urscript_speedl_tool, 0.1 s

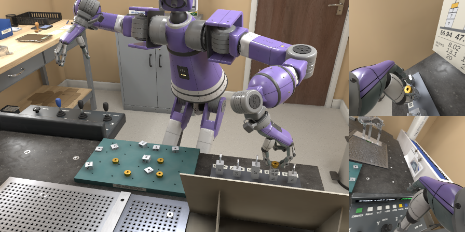R -409 422 1243, 0 100 0, -73 0 -68, 96, tips 15 -12 123, 21 106 124, 4 106 125, -13 107 122. L 302 603 788, 1 100 0, -99 1 12, 27, tips 15 -26 124, 24 -68 126, 7 -68 125, -10 -40 66. Camera 695, -1 48 87, 100 1 0

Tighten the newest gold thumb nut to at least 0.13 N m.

speedl(in_tool([0.000, 0.000, 0.000, 0.00, 0.00, 0.00]), a=5) # right
rq_move(0) # right
set_thumb([0.000, 0.000, 0.000]) # right
set_index([0.000, 0.000, 0.000]) # right
set_middle([0.000, 0.000, 0.000]) # right
set_ring([0.000, 0.000, 0.000]) # right
speedl(in_tool([0.000, 0.000, 0.000, 0.00, 0.00, 0.00]), a=5) # left
rq_move(185) # left
set_thumb([0.000, 0.000, 0.000]) # left
set_index([0.000, 0.000, 0.000]) # left
set_middle([0.000, 0.000, 0.000]) # left
set_ring([0.000, 0.000, 0.000]) # left
